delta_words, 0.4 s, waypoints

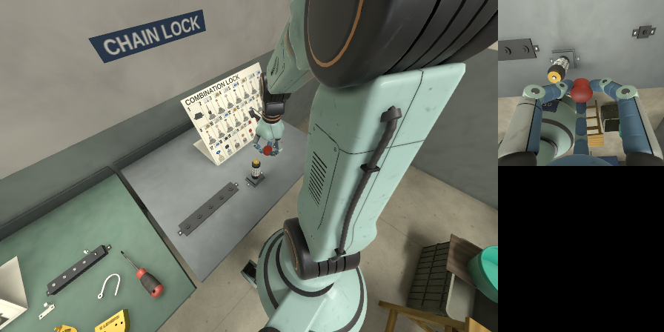R 71 499 434, 1 100 0, 98 -1 20, 29, tips 0 -21 146, 19 12 146, -20 12 146. Base. Camera 672, 0 82 58, 100 0 0

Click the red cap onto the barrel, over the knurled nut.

R left 42 up 19 near 29 tipnear 1 close 15t500520490i475485485m525485485 B500500500
